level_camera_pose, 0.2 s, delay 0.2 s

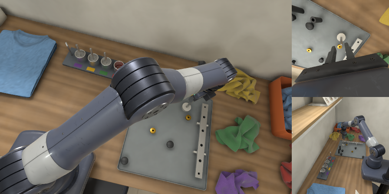R 285 673 281, -1 100 0, 87 1 49, 30. Base. Camera 812, 10 92 38, 99 -11 0
R571668320499600500587501549030 B500500500

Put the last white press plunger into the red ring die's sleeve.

R572669320499600500587500549030
